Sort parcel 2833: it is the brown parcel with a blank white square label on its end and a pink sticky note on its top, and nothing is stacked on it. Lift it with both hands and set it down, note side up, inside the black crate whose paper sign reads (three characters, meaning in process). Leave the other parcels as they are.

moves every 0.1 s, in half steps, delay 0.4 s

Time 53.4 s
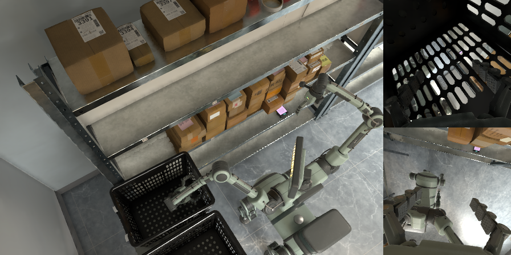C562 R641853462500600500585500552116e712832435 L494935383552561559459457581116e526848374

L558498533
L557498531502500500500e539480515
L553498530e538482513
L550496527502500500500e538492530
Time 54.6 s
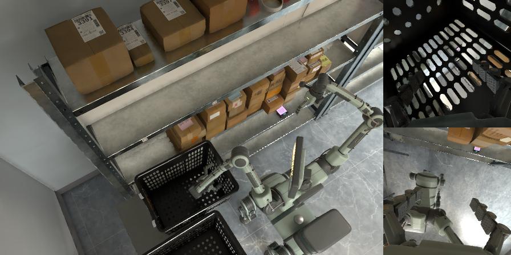C562 R641853462500600500585500552116e712832435 L523934399551560561460453579116e547838387

R508518498499494531460e566552533 L496492499500500502490
R510524498497490546460e591576533 L496488499500500502460
R506528492495490557500 L493486498501500504460
R503526485496488561500 L493482496501500504460
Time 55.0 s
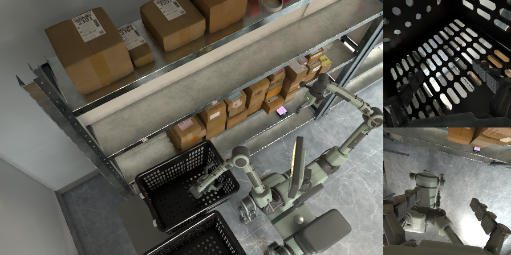C562 R641854462496600500585504553116e715834437 L523934399551560562460453579116e548837387

R502522483496486561460 L493480496501500504460
R499522486494486559460 L491478496501500504460
R497522488492486560460 L490476494501500504460
R497518488492484560460 L488474493501500506460
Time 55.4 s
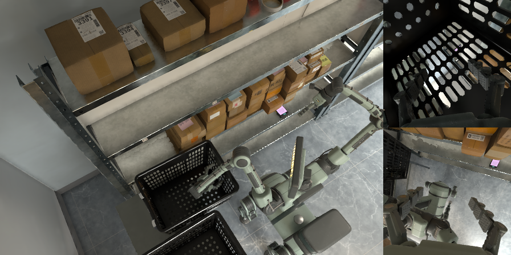C562 R643860460457590496572537559100e736854443 L522931398549561562461451578087e549836386

R493516487493482557460 L488470493501500506460
R488514484493482557460 L486466493503498505500
R483512481491482558462 L486464493503498505500
R481506482491482558500 L487460491503498505500
